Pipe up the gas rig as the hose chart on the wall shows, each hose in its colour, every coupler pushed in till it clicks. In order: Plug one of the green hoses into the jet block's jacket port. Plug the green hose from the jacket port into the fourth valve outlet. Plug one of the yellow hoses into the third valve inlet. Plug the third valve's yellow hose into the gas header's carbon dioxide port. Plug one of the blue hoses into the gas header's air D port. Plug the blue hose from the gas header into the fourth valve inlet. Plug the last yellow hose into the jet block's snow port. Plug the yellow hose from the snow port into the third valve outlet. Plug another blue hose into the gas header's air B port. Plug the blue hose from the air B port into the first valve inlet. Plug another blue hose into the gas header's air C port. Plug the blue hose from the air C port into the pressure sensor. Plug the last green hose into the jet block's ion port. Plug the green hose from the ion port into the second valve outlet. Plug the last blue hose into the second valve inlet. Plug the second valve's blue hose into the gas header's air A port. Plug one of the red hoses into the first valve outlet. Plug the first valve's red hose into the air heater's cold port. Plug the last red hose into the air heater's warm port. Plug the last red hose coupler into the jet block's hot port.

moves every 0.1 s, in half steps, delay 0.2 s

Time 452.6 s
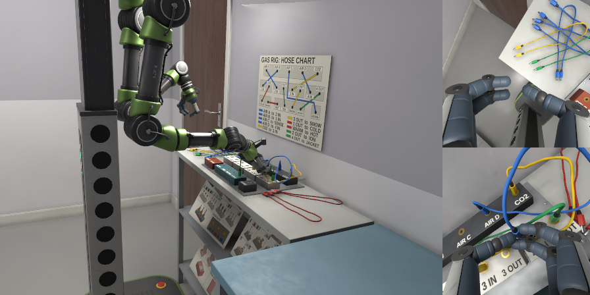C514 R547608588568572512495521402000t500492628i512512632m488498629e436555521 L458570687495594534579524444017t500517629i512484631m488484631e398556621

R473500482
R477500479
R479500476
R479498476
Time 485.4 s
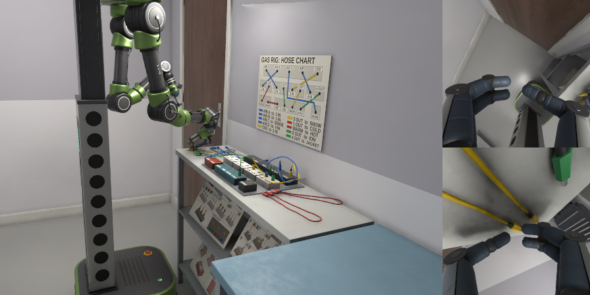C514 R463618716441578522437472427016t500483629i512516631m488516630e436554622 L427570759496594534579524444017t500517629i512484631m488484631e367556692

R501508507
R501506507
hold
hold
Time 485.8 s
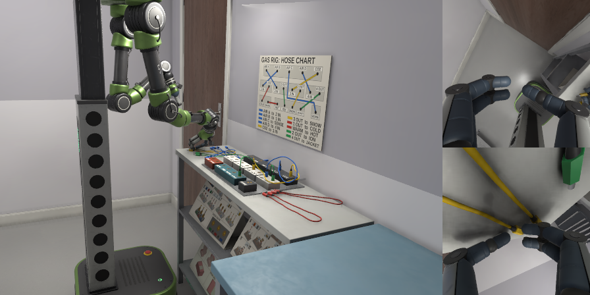C514 R463620716441578522438473427016t500483629i512516631m488516630e436554623 L427570759496594534579524444017t500517629i512484631m488484631e367556692

hold
Rt500503501i500496500m500496500
R498502499t500504501i500495500m500495500
R498504499t500504500i500495500
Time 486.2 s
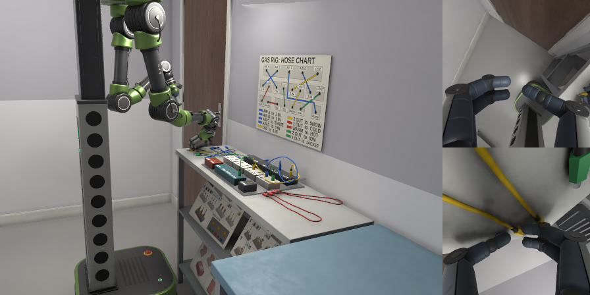C514 R464621717441578522437473427015t500483629i512516631m488516630e437554623 L427570759496594534579524444017t500517629i512484631m488484631e367556692

Rt500505500i500495500m500495500
Rt500505500i500495500m500495500
Rt500499500i500499500m500495500
Rt500498500m500495500
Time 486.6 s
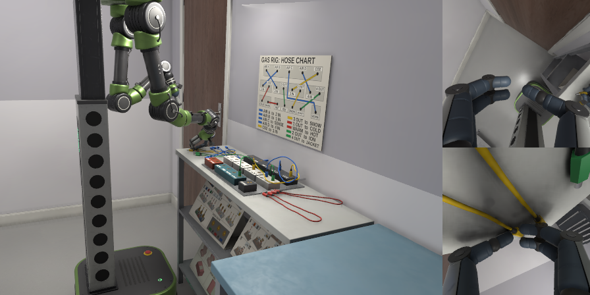C514 R464621717441578521437472427006t500488629i512513631m488510631e437554624 L427570759496594534579524444017t500517629i512484631m488484631e367556692

Rt500502499i500498499m500500499
Rt500505498i500496498m500500499
Rt500507497i500495498m500499498
hold
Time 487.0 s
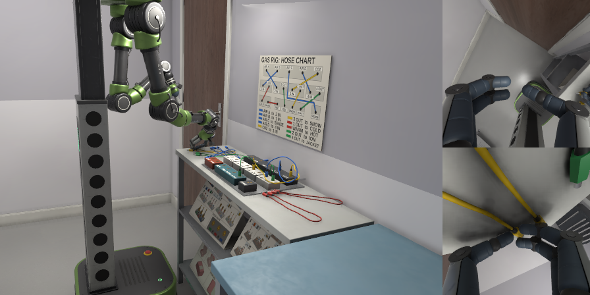C514 R464621717441578521437472427004t500489629i512513631m488506630e437554624 L427570759496594534579524444017t500517629i512484631m488484631e367556693

Rt500504498
R497496496t500502499
R497486496
R497474496
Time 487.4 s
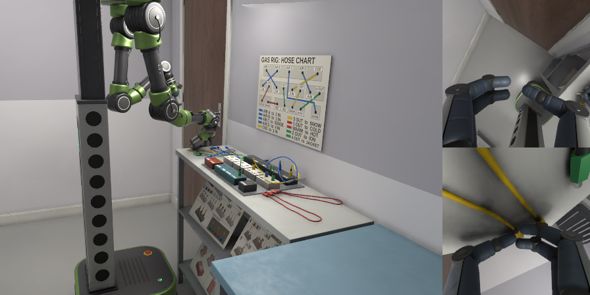C514 R464621717441578521437472427001t500491628i512513631m488505629e437554624 L427570759496594534579524444017t500517629i512484631m488484631e367556693

R498468499t500501500m500501501
R498474499t500500501i500495498m500502501
hold
R498492499
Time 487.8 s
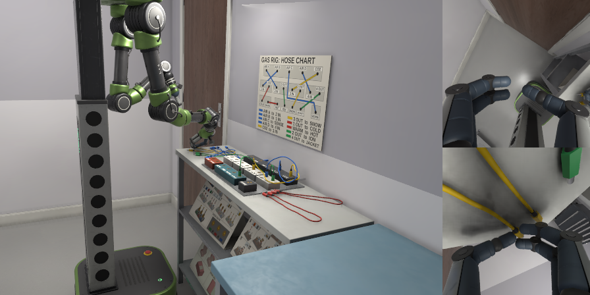C514 R464618717441578522437473427001t500491628i512513631m488505629e436554623 L427570759496594534579524444017t500517629i512484631m488484631e367556693

Rt500501499
hold
hold
R499512497
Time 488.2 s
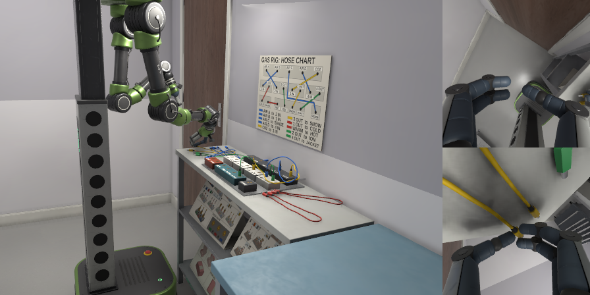C514 R464616717441578522437473427003t500490630i512512632m488507630e436554622 L427570759496594534579524444017t500517629i512484631m488484631e367556692

R499522497
R499528497
R501522498
R499514497
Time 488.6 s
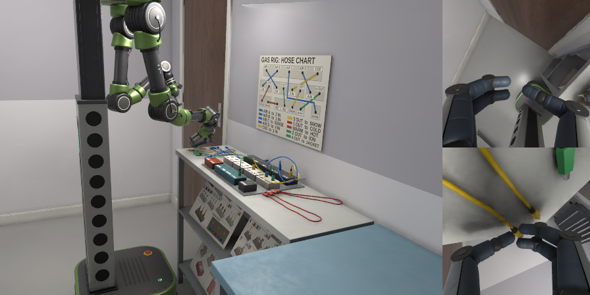C514 R463618717441578521438472427003t500490629i512512631m488507630e436554623 L427570759496594534579524444017t500517629i512484631m488484631e367556692

hold
R498502499
hold
hold
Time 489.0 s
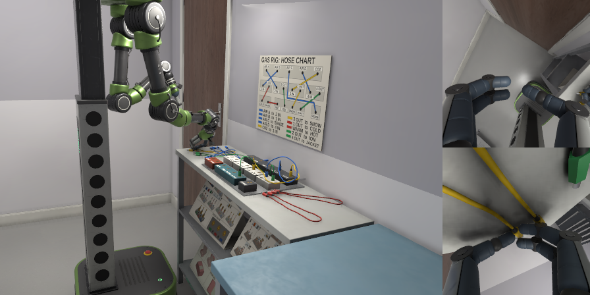C514 R464621717441578522438473427003t500490629i512512631m488507630e437554623 L427570759496594534579524444017t500517629i512484631m488484631e367556692

Ri500496497
Rt500501500i500498499
Rt500501500i500500501
Rt500498500i500502500m500502500
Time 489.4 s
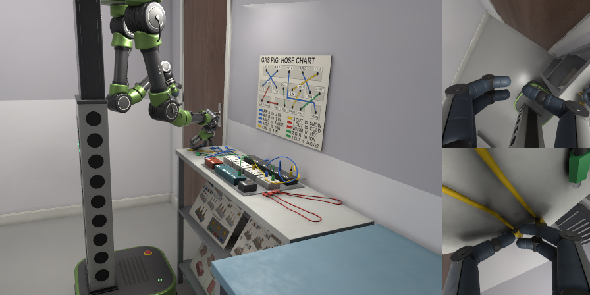C514 R464621717441578521438472427003t500490629i512512631m488507630e437554623 L427570759496594534579524444017t500517629i512484631m488484631e367556692

Rt500497500i500503500m500503500
Rt500495500i500504500m500505500
Rt500495500i500505500m500507501
Rt500495500
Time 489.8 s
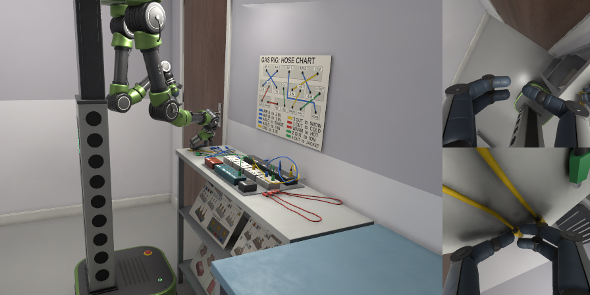C514 R464621717441578521438472427005t500488630i512514631m488508630e437554623 L427570759496594534579524444017t500517629i512484631m488484631e367556692

Ri500503499m500504501
Rt500496500i500499499
Rt500497501
Ri500498500m500501500
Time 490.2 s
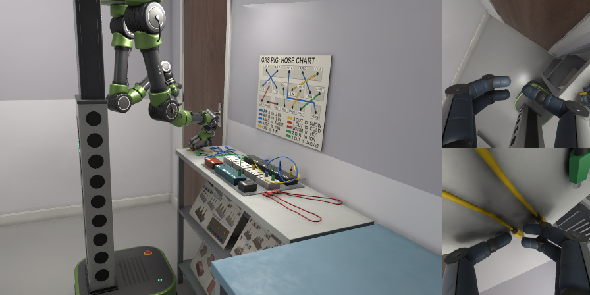C514 R463621717441578522437473427015t500484629i512518631m488515630e437554623 L427570759496594534579524444017t500517629i512484631m488484631e367556692

hold
R498498499501504503500i500499500
R498498499505514507500t500498502
R496498498507522513500
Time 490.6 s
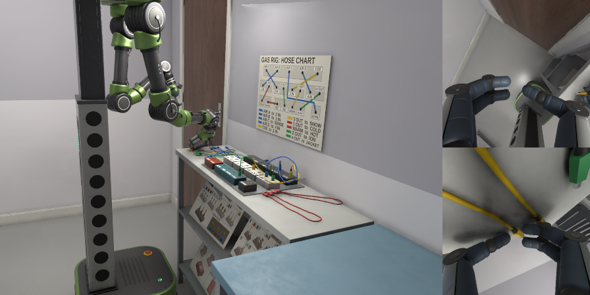C514 R464621717441578522437473427016t500483629i512517631m488516631e437554623 L427570759496594534579524444017t500517629i512484631m488484631e367556692

R496498498508528515500
R496498498507524513500
R496498498504516509500
hold
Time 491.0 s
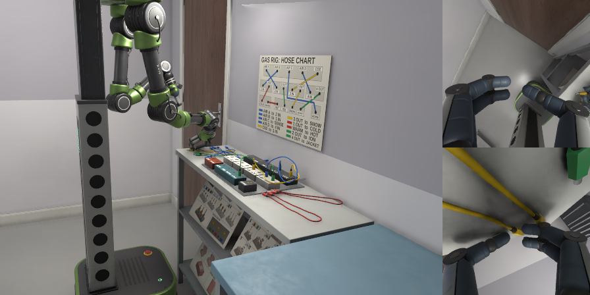C514 R463620717439574530432471432017t500482630i512516631m488516631e435555621 L427570759496594534579524444017t500517629i512484631m488484631e367556692

hold
Rt500501500
R498500499
hold
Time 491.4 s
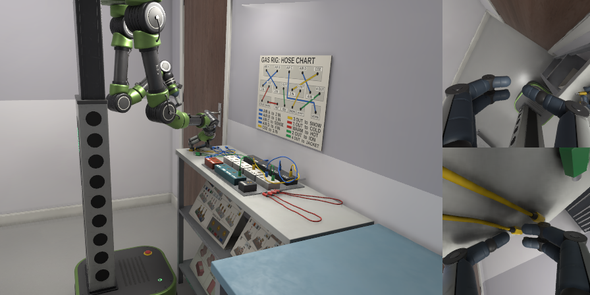C514 R463620717439571535429470437017t500482630i512516631m488516631e434555619 L427570759496594534579524444017t500517629i512484631m488484631e367556692

hold
R498500499
R497500501
hold
Rt500500499
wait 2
R501500498t500505500i500495500m500495500
R501502498t500504500
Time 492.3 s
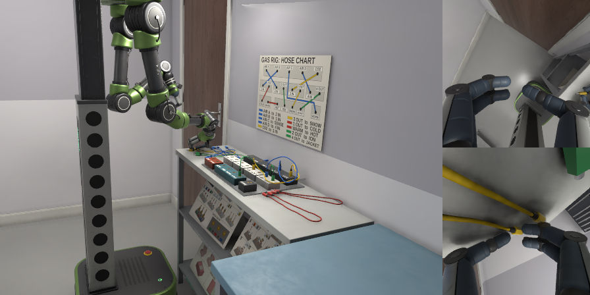C514 R463620718439571535429470437016t500483629i512516631m488516631e434555619 L427570759496594534579524444017t500517629i512484631m488484631e367556692

Rt500504500i500495500m500495500
R498502499t500505500i500495500m500495500
Rt500499500i500499500m500495500
Rm500495500
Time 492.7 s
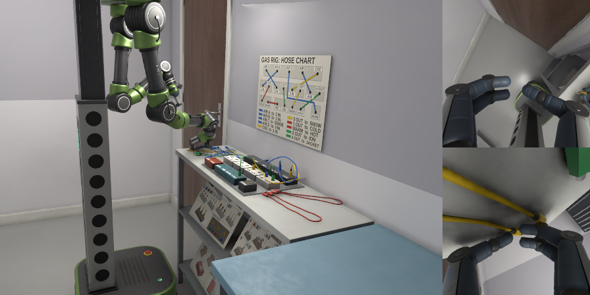C514 R463620718439571535429470437008t500487629i512513631m488511631e435555620 L427570759496594534579524444017t500517629i512484631m488484631e367556692

Rt500501500m500498500
Rt500504499i500497499m500500499
Rt500506497i500496498m500499498
Ri500495498
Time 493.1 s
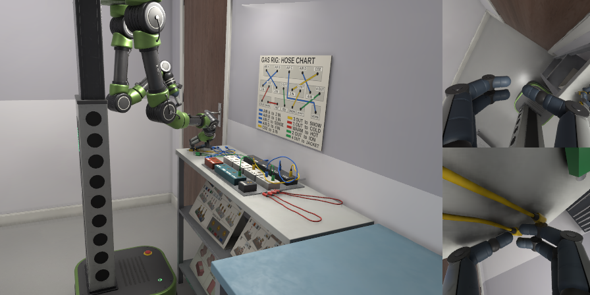C514 R463621718439571535429470437005t500488629i512513631m488507631e435555620 L427570759496594534579524444017t500517629i512484631m488484631e367556693

Rt500504498i500494498
Ri500495498
R498494499t500502500m500499500
R498486499
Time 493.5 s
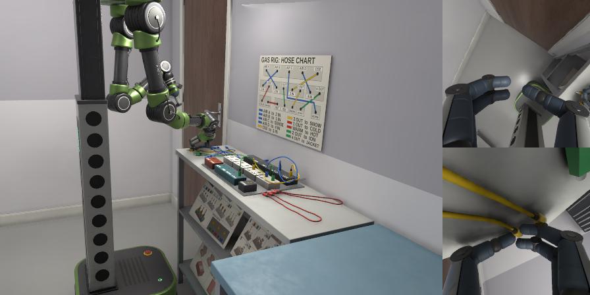C514 R463621718439571535429470437002t500490628i512513631m488506629e435555620 L427570759496594534579524444017t500517629i512484631m488484631e367556693

R496474498t500501500i500494497
R497468496t500500501i500495498m500501501
R497474496i500496498m500502501
hold
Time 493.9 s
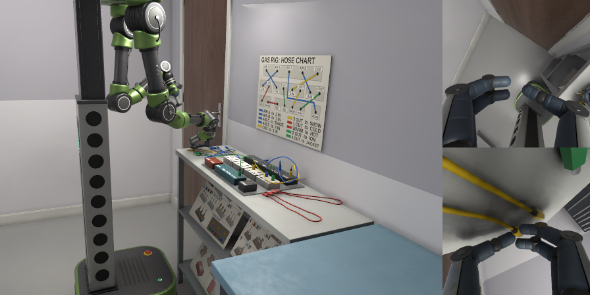C514 R463618718439571535429470437002t500490629i512512631m488505629e434555619 L427570759496594534579524444017t500517629i512484631m488484631e367556693

R500492500t500501499
hold
hold
hold
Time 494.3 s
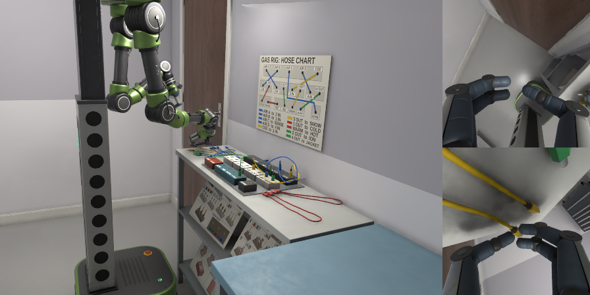C514 R463616718439571535429470437003t500489630i512512631m488507630e434555619 L427570759496594534579524444017t500517629i512484631m488484631e367556692

hold
R502478496501504503500t500504498i500495497m500498499
R506454496502506505500t500507496i500493496m500496498
R515426497501512512500t500508495i500491495m500495497
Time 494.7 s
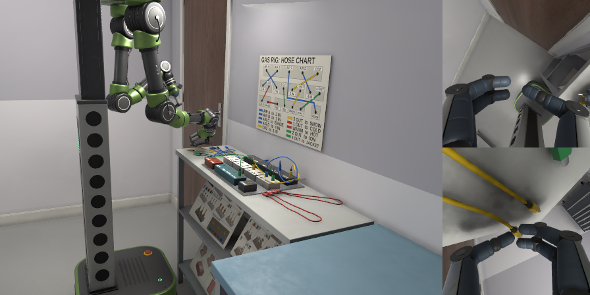C514 R463616718439571535429470437003t500489629i512512631m488507630e434555619 L427570759496594534579524444017t500517629i512484631m488484631e367556692

R521408497499518515500t500507496
R529396497498522521500i500490495m500497499
R531394496499524524500t500505498i500489494
R534392495501526525500
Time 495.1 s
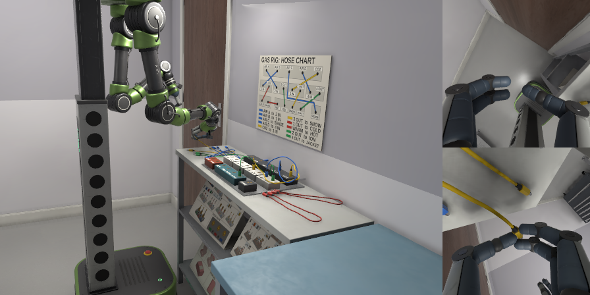C514 R466602718437566541426464444000t500492627i512512631m488503627e434555618 L427570759496594534579524444017t500517629i512484631m488484631e367556692

R536392496501528525500
R536392496500528527500
R538394497500528527500
R538394497500528527500
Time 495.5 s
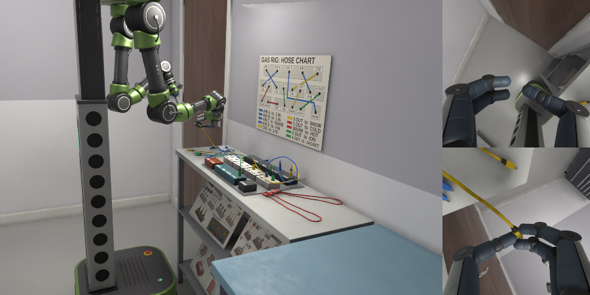C514 R472584717435557551424453455000t500492628i512512632m488502628e436555618 L427570759496594534579524444017t500517629i512484631m488484631e367556692

R539394495500528527500
R539394495500528527500t500505498i500488493m500498499
R539394495500528527500t500506498i500488492
R538394497500528527500t500508496i500486491m500496498
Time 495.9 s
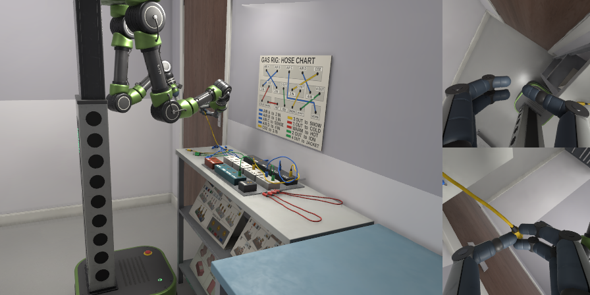C514 R479567717437547562425442468000t500492628i512512632m488502628e440554620 L427570759496594534579524444017t500517629i512484631m488484631e367556692

R538394497502530528500t500510495i500485490m500495497
R539394495501530530500t500511493i500483488m500494496
R539394495502530528500t500513492i500482487m500494496
R539394495502528528500t500514490i500480486m500493495
